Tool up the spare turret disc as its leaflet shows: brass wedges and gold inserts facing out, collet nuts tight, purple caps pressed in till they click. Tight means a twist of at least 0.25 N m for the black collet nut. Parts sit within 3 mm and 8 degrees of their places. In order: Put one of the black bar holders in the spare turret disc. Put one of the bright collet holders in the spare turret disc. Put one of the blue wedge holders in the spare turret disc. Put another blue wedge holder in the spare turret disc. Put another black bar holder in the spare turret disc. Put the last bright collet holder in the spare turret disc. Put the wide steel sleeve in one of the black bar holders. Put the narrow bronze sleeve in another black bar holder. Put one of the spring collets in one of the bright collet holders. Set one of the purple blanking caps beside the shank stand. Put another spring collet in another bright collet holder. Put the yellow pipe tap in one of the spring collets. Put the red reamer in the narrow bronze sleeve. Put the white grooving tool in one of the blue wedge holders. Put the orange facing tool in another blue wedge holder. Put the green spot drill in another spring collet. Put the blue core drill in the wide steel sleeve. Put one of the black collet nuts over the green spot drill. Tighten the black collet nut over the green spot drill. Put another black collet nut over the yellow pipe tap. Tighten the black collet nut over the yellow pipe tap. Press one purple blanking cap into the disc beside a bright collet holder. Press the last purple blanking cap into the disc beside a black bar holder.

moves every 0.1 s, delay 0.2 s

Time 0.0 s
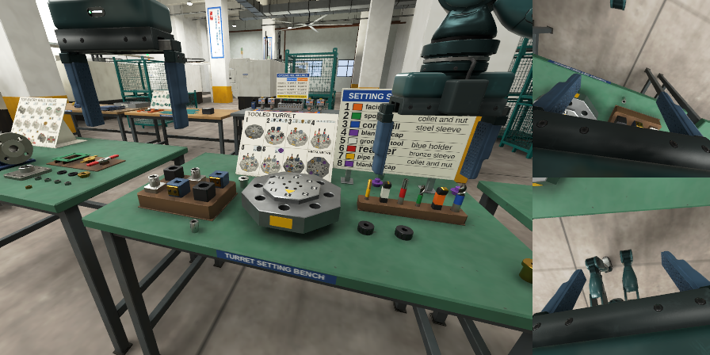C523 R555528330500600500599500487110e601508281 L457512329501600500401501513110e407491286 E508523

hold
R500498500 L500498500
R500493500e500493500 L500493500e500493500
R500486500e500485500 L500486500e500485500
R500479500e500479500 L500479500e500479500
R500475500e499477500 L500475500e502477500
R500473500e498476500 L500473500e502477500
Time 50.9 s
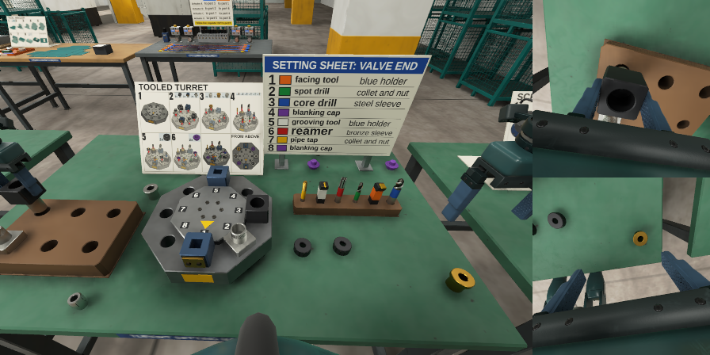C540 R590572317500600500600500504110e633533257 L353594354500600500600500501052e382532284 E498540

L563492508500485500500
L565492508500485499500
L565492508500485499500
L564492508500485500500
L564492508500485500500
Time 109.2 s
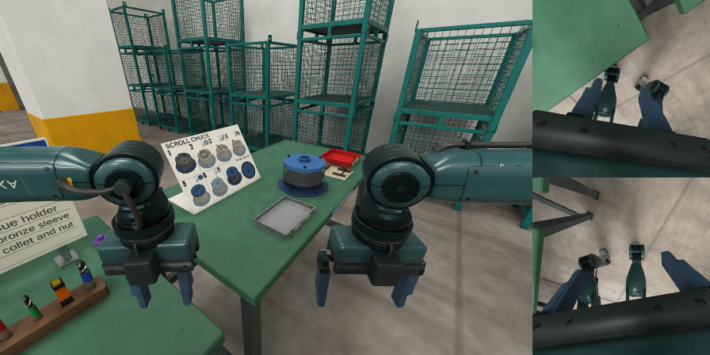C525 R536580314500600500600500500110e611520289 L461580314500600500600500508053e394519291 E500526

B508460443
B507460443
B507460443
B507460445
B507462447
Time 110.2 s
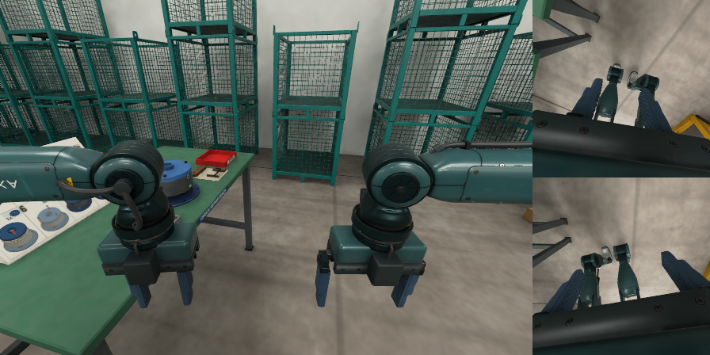C525 R536580314500600500600500500110e610520289 L461580314500600500600500508053e393519291 E500526

B505475464
B504478469
B504482474
B503485478
B503488482
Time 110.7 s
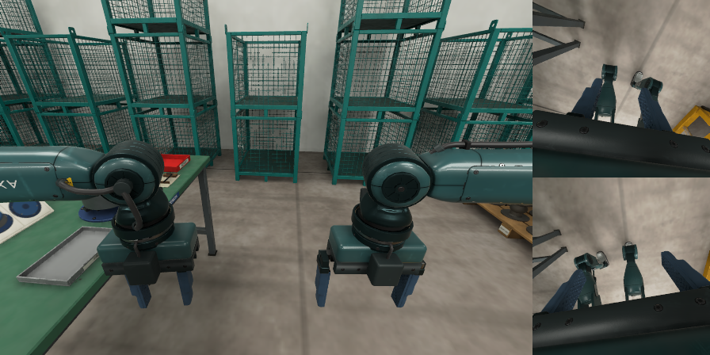C525 R536580314500600500600500500110e608520290 L461580314500600500600500508053e392519290 E500526

B502491487
B501495493
hold
hold
hold
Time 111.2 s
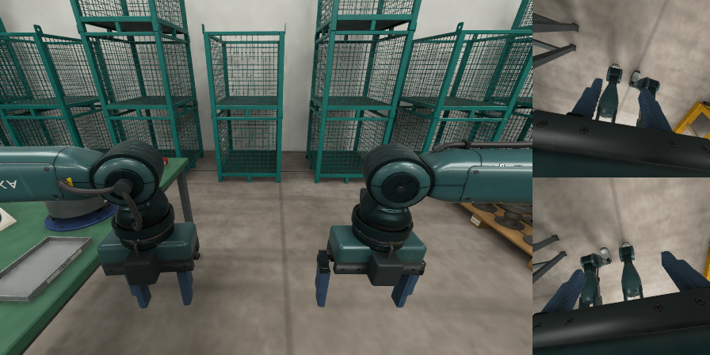C525 R536580314500600500600500500110e607520291 L461580314500600500600500508053e390519289 E500526

hold
hold
B502500500
B506500500
B513500500
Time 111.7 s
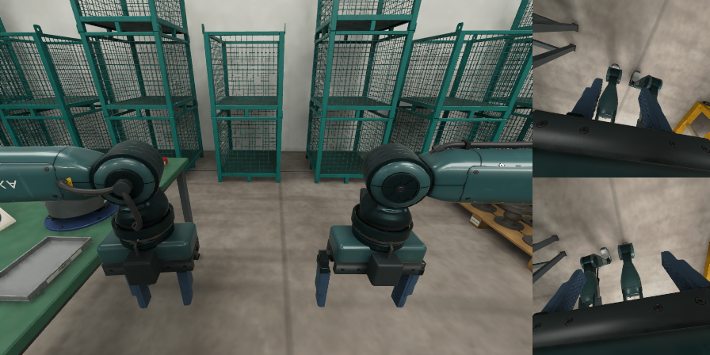C525 R536580315500600500600500500110e607520291 L461580314500600500600500508053e391519289 E500526

B520500500
B526500500
B531499500
B537499500
B542499500
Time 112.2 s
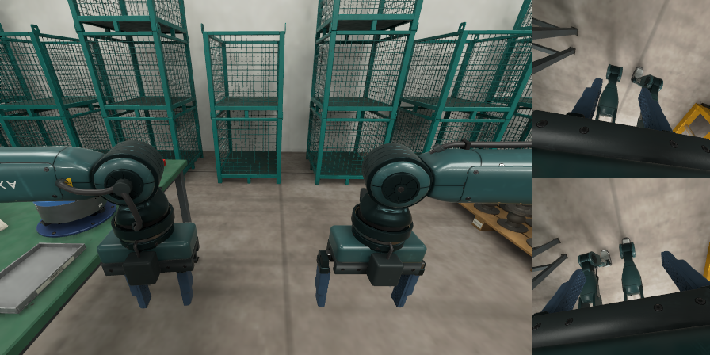C525 R536580315500600500600500500110e607520291 L461580314500600500600500508053e391519289 E500526

B547500500
B552500500
B557500500
B561499500
B564499500
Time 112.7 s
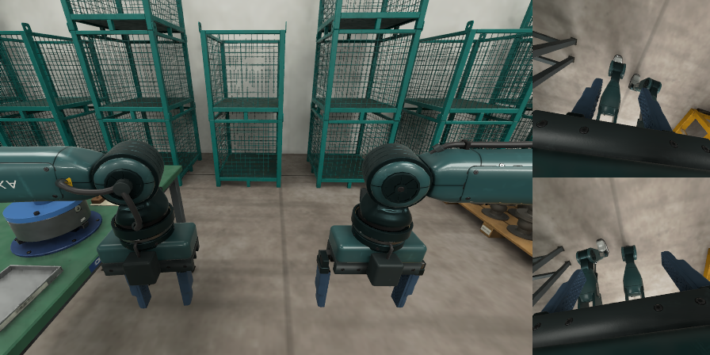C525 R536580315500600500600500500110e607520291 L461580314500600500600500508053e391519289 E500526

B567499500
B570499500
B572499500
B574499500
B575500500
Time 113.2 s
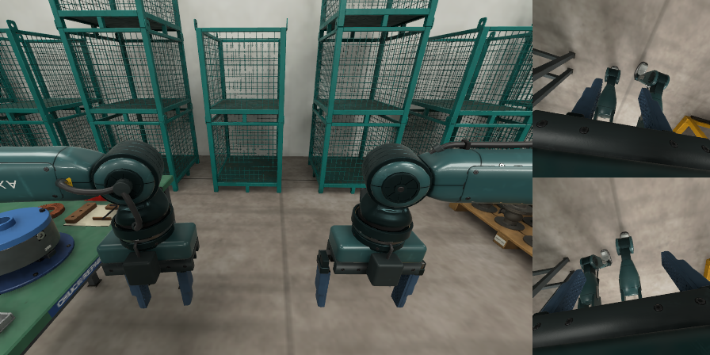C525 R536580314500600500600500500110e607520291 L461580314500600500600500508053e391519289 E500526

B575500500
B575499500
B575499500
B575499500
B573499500
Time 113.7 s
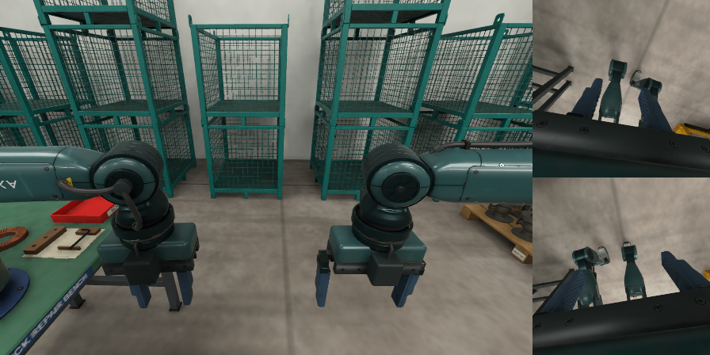C525 R536580314500600500600500500110e607520291 L461580314500600500600500508053e391519289 E500526

B571499500
B568499500
B566499500
B562500500
B559500500
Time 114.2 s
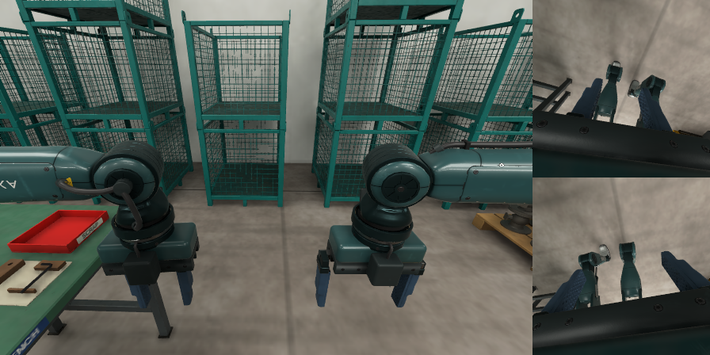C525 R536580314500600500600500500110e607520291 L461580314500600500600500508053e391519289 E500526

B554499500
B550499500
B544500500
B539500500
B534500500
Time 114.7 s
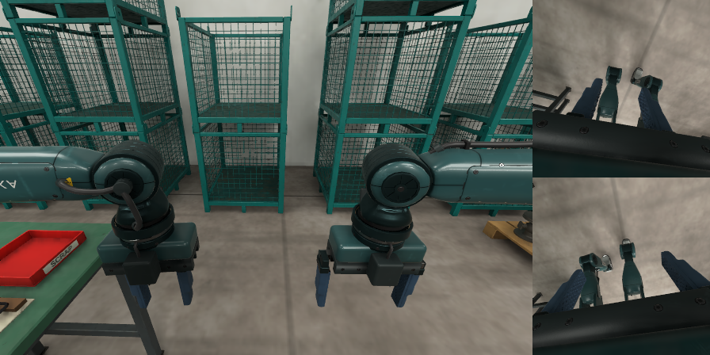C525 R536580314500600500600500500110e607520291 L461580314500600500600500508053e390519288 E500526

B528499500
B522499500
B516500500
B510500500
hold
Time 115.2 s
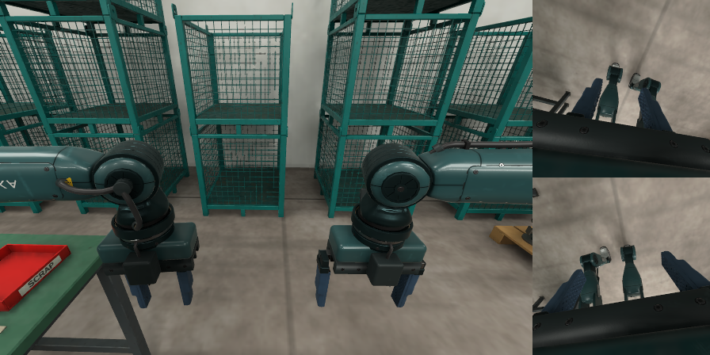C525 R536580314500600500600500500110e607520291 L461580314500600500600500508053e391519288 E500526

B504500500
B508500500
B516500500
B522500500
B528500500
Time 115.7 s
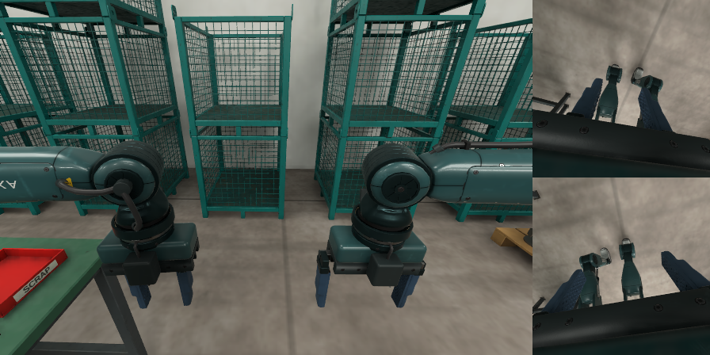C525 R536580315500600500600500500110e607520291 L461580314500600500600500508053e391519289 E500526

B534500500
B540499500
B545499500
B549499500
B553500500
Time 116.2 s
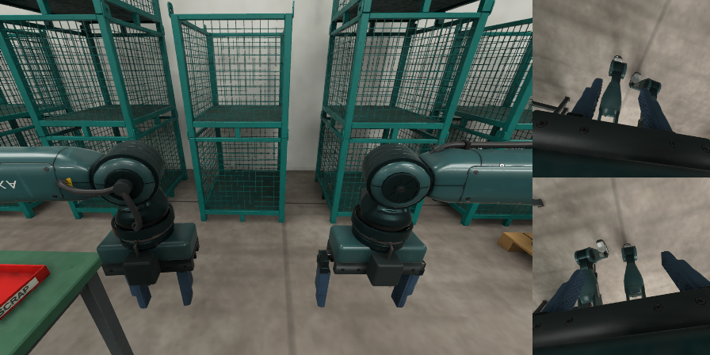C525 R536580314500600500600500500110e607520291 L461580314500600500600500508053e391519289 E500526

B558500500
B562499500
B565499500
B568499500
B571499500
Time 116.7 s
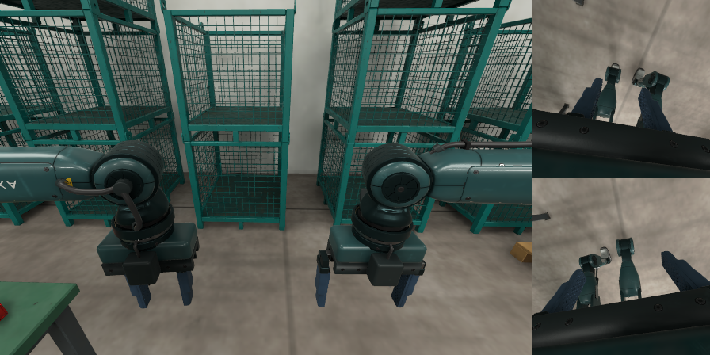C525 R536580314500600500600500500110e607520291 L461580314500600500600500508053e391519289 E500526

B573499500
B574499500
B575499499
B576499499
B576500500
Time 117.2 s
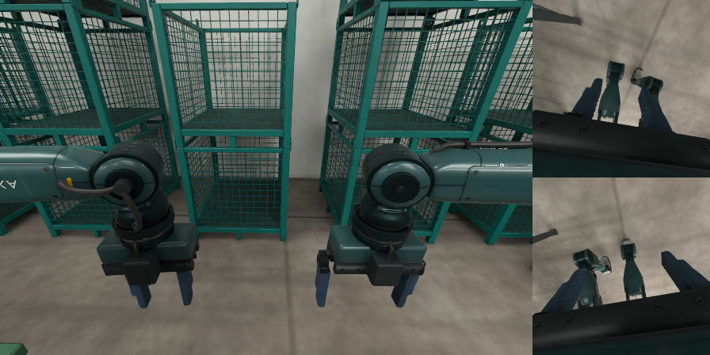C525 R536580315500600500600500500110e607520291 L461580314500600500600500508053e391519289 E500526

B576500500
B574499500
B572499500
B570499500
B568499500
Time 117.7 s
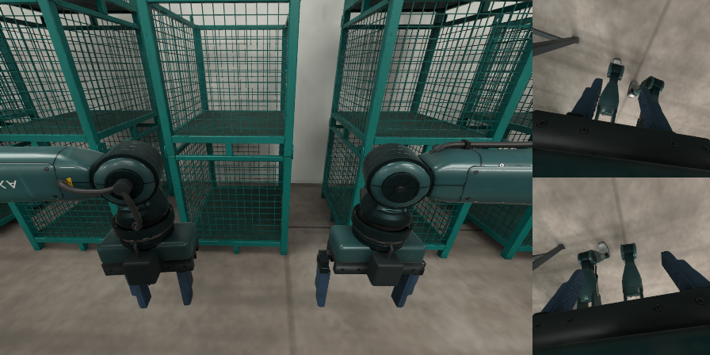C525 R536580314500600500600500500110e607520291 L461580314500600500600500508053e391519288 E500526

B565499500
B562500500
B558500500
B553499500
B548499500
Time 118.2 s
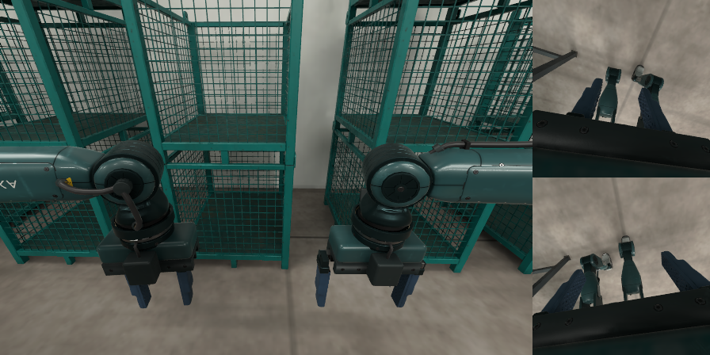C525 R536580314500600500600500500110e607520291 L461580314500600500600500508053e391519288 E500526

B543500500
B538500500
B533500500
B527499500
B521499500
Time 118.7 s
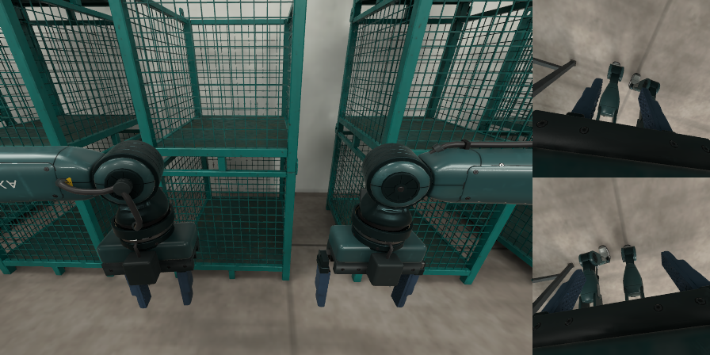C525 R536580314500600500600500500110e607520291 L461580314500600500600500508053e391519288 E500526

B514500500
B508500500
hold
hold
hold
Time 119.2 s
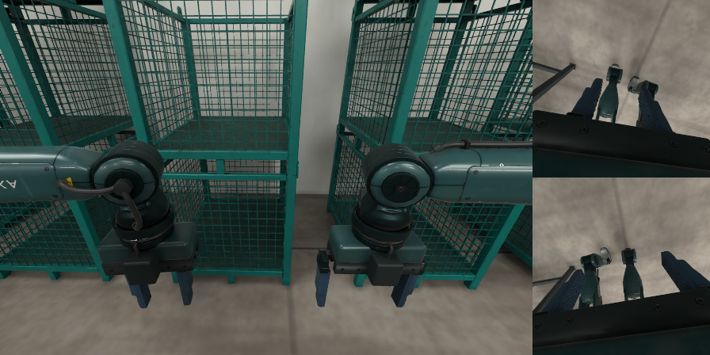C525 R536580314500600500600500500110e607520291 L461580314500600500600500508053e391519289 E500526

hold
hold
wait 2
B502500502
B506500507
B513500514
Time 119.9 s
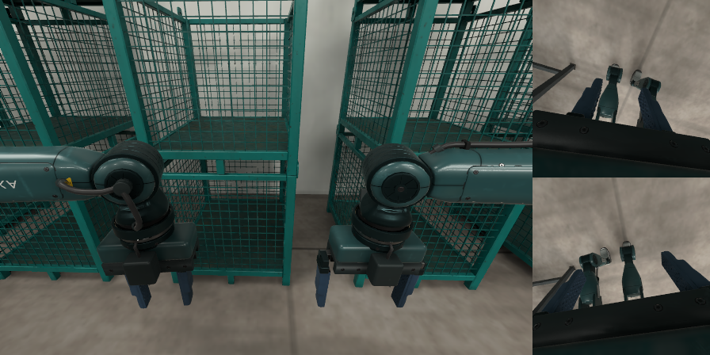C525 R536580315500600500600500500110e607520291 L461580314500600500600500508053e391519289 E500526

B519500520
B525501526
B530501532
B535501537
B540501543
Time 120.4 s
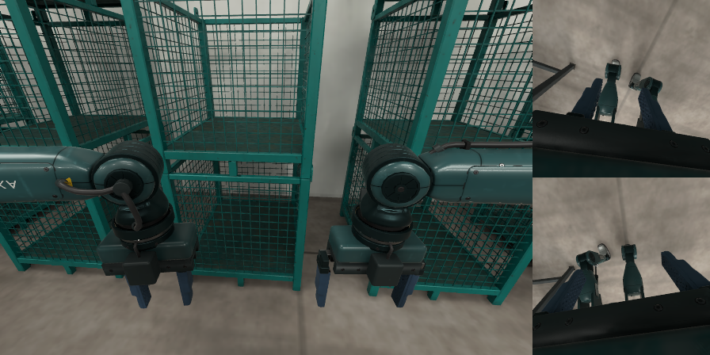C525 R536580315500600500600500500110e607520291 L461580314500600500600500508053e391519289 E500526

B545502548
B550503553
B554503558
B558503562
B561504566
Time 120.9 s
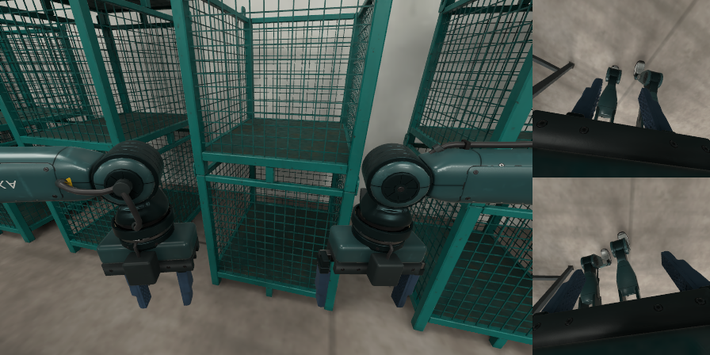C525 R536580315500600500600500500110e607520291 L461580314500600500600500508053e391519289 E500526

B564504569
B567505573
B570505575
B573505577
B574505579
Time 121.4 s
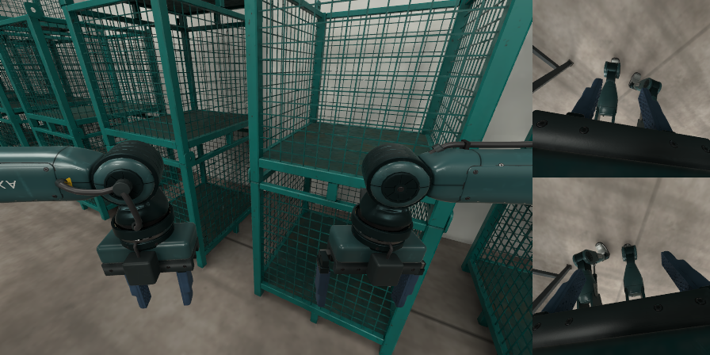C525 R536580315500600500600500500110e607520291 L461580314500600500600500508053e390519289 E500526

B575505581
B575506581
B576506581
B576506581
B575505581
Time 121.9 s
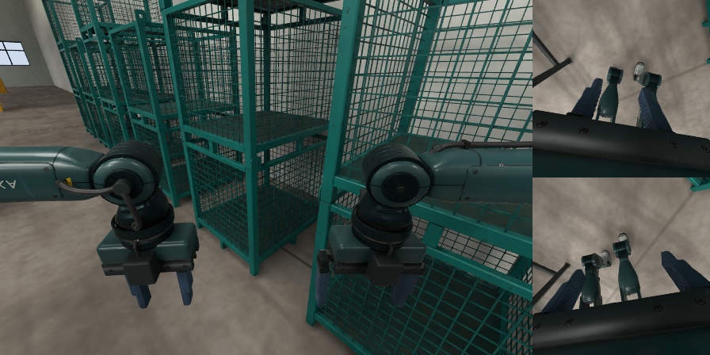C525 R536580314500600500600500500110e607520291 L461580314500600500600500508053e390519289 E500526

B574505580
B572505578
B571505576
B568505573
B566505571
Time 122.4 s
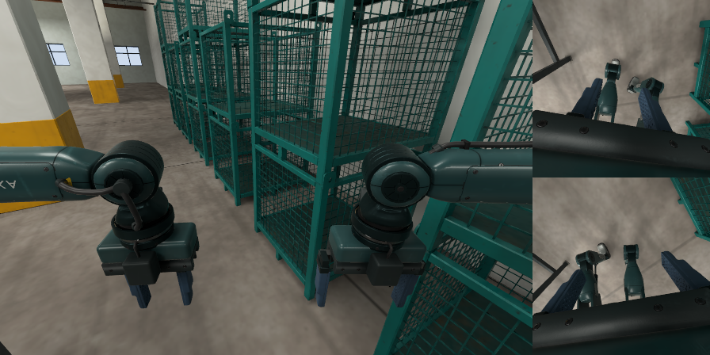C525 R536580314500600500600500500110e607520291 L461580314500600500600500508053e390519288 E500526

B562504567
B559503563
B555503559
B551502555
B546502550
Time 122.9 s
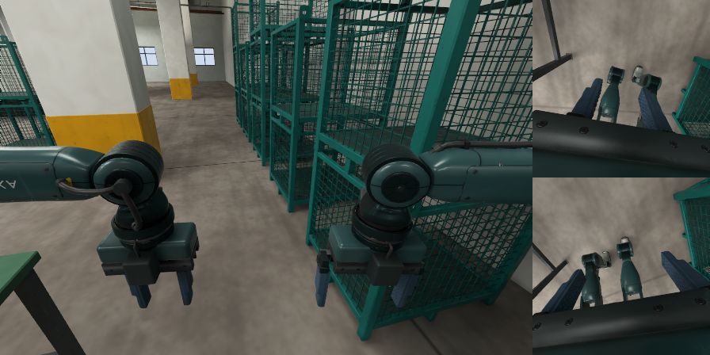C525 R536580314500600500600500500110e607520291 L461580314500600500600500508053e390519288 E500526

B541502544
B536501538
B531501533
B526500528
B520500522
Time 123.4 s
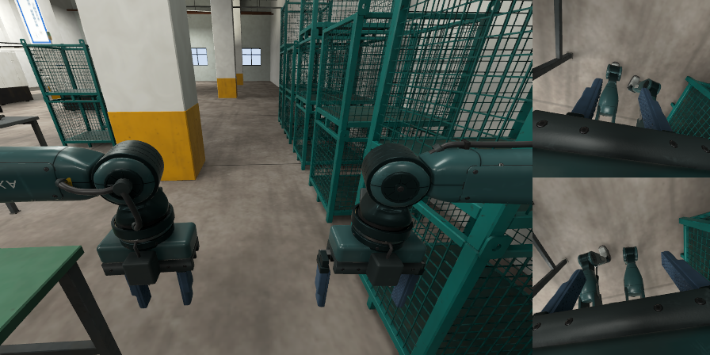C525 R536580314500600500600500500110e607520291 L461580314500600500600500508053e391519288 E500526

B514500515
B508500509
B504500503
B504500500
B510500500
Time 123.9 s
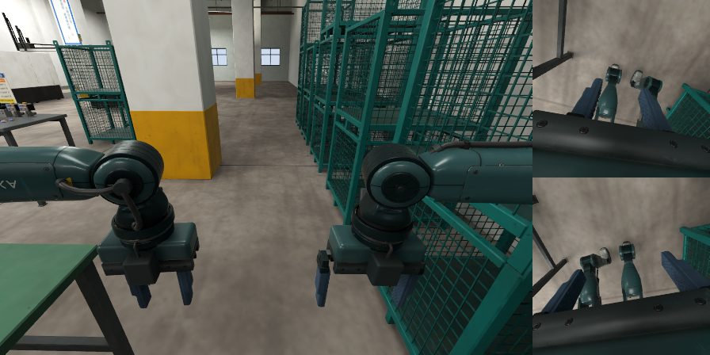C525 R536580314500600500600500500110e607520291 L461580314500600500600500508053e391519289 E500526

B517500500
B524500500
B530500500
B536500500
B541500500
